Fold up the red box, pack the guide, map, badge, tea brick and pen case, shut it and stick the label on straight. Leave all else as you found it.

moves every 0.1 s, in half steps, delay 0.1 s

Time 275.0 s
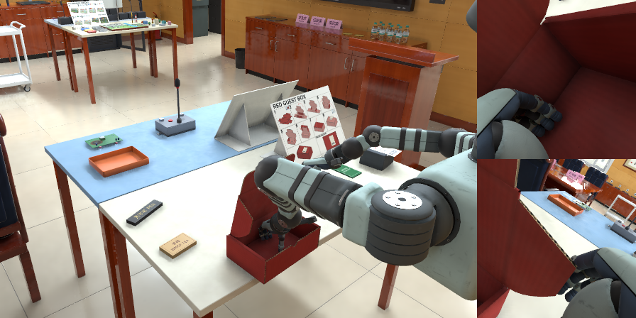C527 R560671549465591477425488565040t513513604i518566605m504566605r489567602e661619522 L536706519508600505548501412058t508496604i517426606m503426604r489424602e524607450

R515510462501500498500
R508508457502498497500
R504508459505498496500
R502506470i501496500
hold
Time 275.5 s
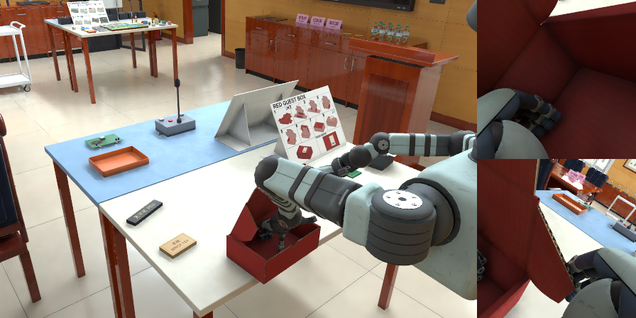C527 R563673540466592479425487565042t513513604i517568605m504566605r489567602e667620521 L536707519508600505548501412058t508497604i517426606m503426604r489424602e524607450

Ri501495500
hold
R497500493i501494500
R492498484i501494499
R484496474
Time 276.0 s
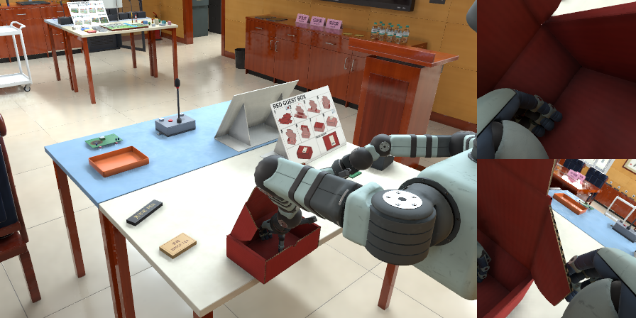C527 R563673539466592479425487565041t513513604i517567606m504566605r489567602e667620521 L536707519508600505548501412059t507497604i517426606m503426604r489424602e524607450

R480496466501498498500i502494499e484510498
R480498466504498498500
R479498468506496499500
R476498471507496500500i501498500
R475498473508496499500
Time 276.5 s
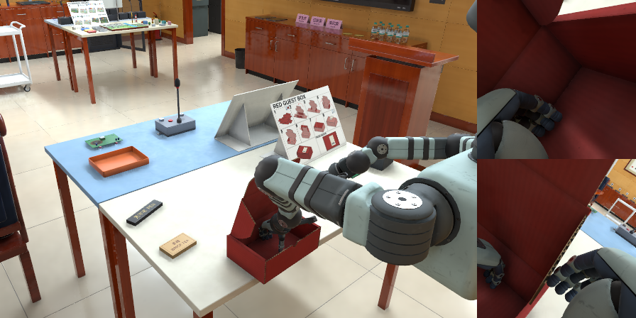C527 R559673532467593482424486564039t513513604i518563605m504566605r489567602e664622521 L536707519508600505548501412059t507497604i517426606m503426604r489424602e524607450

R477500474508496499500i501500501
R483498483i500501501
R491498491
Ri500502500
Ri500503500
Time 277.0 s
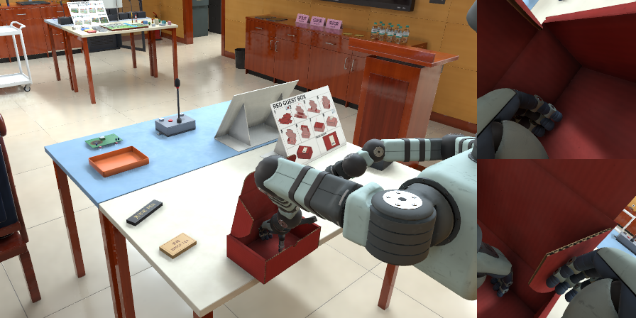C527 R555673528468594485423484562039t513513604i518563606m504566605r489567602e661622521 L536707519508600505548501412059t507497604i517426606m503426604r489424602e524607450

R495500497
R481502492507498500500i501503500
R468502487513498499500
R458502487517498500500i501503500
R455498491518498498500e457510494
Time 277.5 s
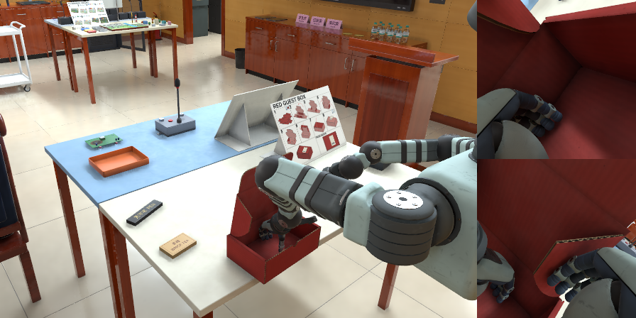C527 R551673526468594490423480560040t513513604i518565605m504566605r489567602e657623521 L536707519508600505548501412058t507497604i517426606m503426604r489424602e524607450

R457494499518498498500
R461492504518500498500
R466492510518502498500
R469492513516502499500i499499500
R472494515510504500500
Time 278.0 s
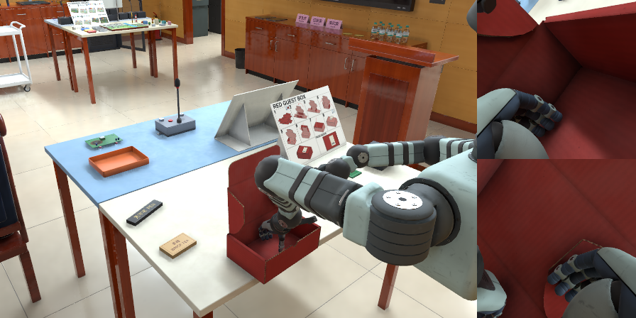C527 R542672527470595504422473556040t513513604i518567605m503565605r489567602e647624520 L536707519508600505548501412058t507497604i517426606m503426604r489424602e524607450

R476494517507504500500m500502500
R478496517506502499500i500499500m500503500
R480496518506502499500
R482498519m500504500
R483498517501502498500m500504500
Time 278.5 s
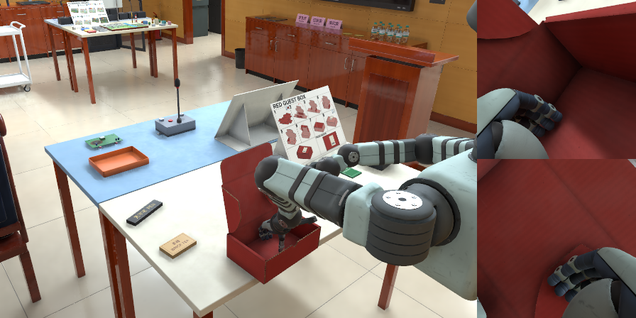C527 R535671532471595512423469556039t513513604i518566606m503564605r489567602e641622519 L536707519508600505548501412058t508497604i517426606m503426604r489424602e524607450

R489500512
Rm500505501
hold
hold
R516498487498500499500e513508502
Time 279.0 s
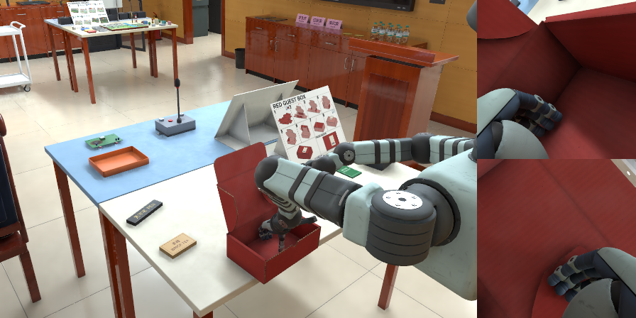C527 R533671534471595512424470557040t513513604i518566606m504565605r489567602e638621519 L536707519508600505548501412058t508497604i517426606m503426604r489424602e524607450

R534496473496498499500e530506506
R548500470491496499500e543506508
R556504476488494499500e550504508
R562508485486492500500e560504508
R567510496484490501500m499500500e569500507
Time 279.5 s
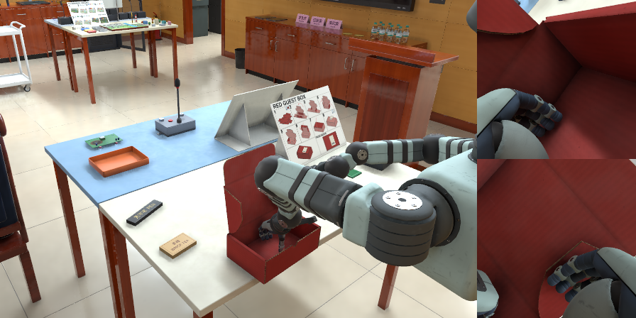C527 R543670528471596506422473556042t513513604i518566606m504568606r489567602e646623520 L536707519508600505548501412058t508497604i517426606m503426604r489424602e524607450

R569510509488486499500e571494506
R569508519494484498500m500498500e568490504
R568506526502482497500m500497500e565486502
R566506527507480497500e560486498
R564508528510478497500e557486496
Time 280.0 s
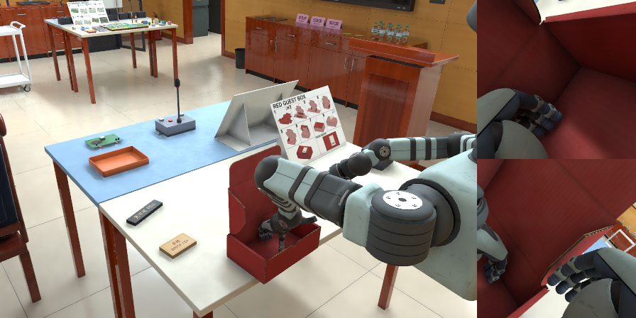C527 R561673532472596497415477546041t513513604i518565605m503566606r489567602e665621521 L536707519508600505548501412058t508497604i517426606m503426604r489424602e524607450

R560508525512480496500e551486494
R538504515508486499500e532490496
R514502505e508498499
hold
hold
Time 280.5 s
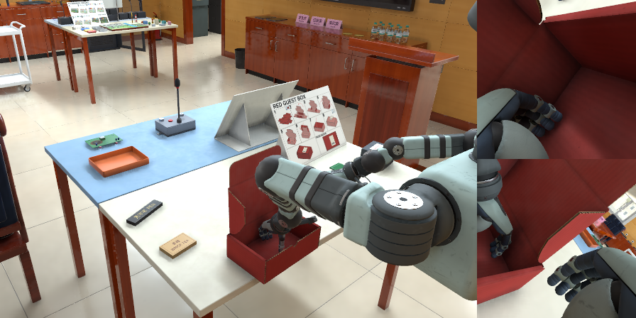C527 R572674536474597500409475534040t513513604i518565605m503566606r489567602e676618520 L536707519508600505548501412058t508497604i517426606m503426604r489424602e524607450

R534504483507490500500t500499500i500502500m500502500r500501500 L507488490e490494493
R567510464516476502500t500495500i500505500m500505500r500505500 L504460483500504497500
R569520451515470506500t500492500i500508500m500508500r500508500 L492432470501510498500t502501500i500499500
R546530445509468509500t500491500i500508500m501508500r500508500 L483418451502516501500
R524542441503466510500i500506500 L476418437502520501500
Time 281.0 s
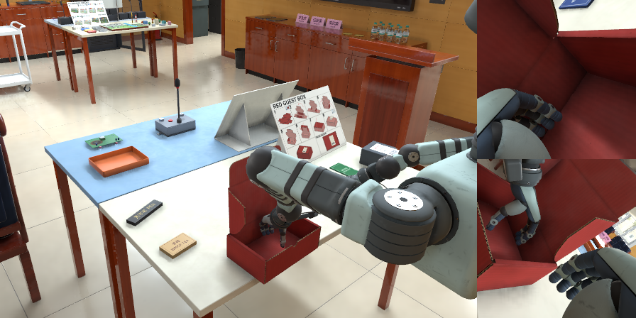C527 R582677529471596504406471517051t513508604i518571606m503571606r489572603e686617517 L535697515509599504543500410059t512497605i517425606m503425605r489424602e520601447

R513548443500464510500 L474424433502524501500e446432428
R509550445500464510500 L482444429506528502500
R508550447500466510500 L495466428512530501500
R502550448499470509500e483534496 L507486427518530503500
R490548449499472509500e472540498 L511496425521532505500
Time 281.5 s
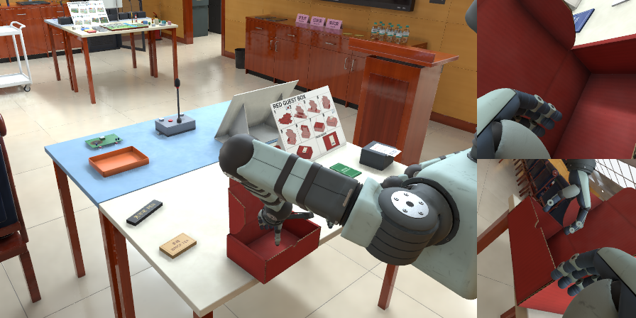C527 R585690515463593495408463487060t513503604i518576606m504575606r489575602e688621514 L531683497509599509521507402060t512497605i517425606m503425605r489424602e506586429

R462546456498482506500 L514502424521532505500
R442542464500492503500 L511502425523532506500
R454526478 L510504426523532506500
L511504425523532506500
R501498498500500500500 L515502427523532506500
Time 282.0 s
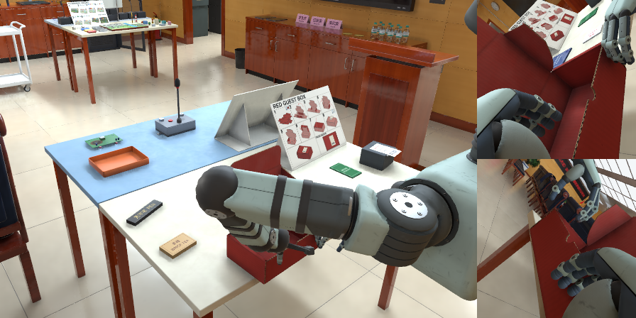C527 R575699506461591490411460477060t513503604i518576606m504575606r489575602e678631514 L534683479510596525492526404060t512497605i517425606m503425605r489424602e497592407

L515506430523530506500
L508522447518526505500
R500500500 L500546466514520505500
L491574491508512503500
L488586511
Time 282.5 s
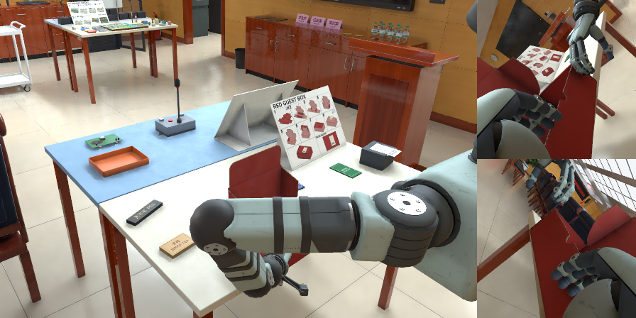C527 R576699506461591490411459477060t513503604i518576606m504575606r489575602e678631515 L536690466513592538470540413060t512497605i517425606m503425605r489424602e495601394

L492560511
hold
L501500498
hold
hold
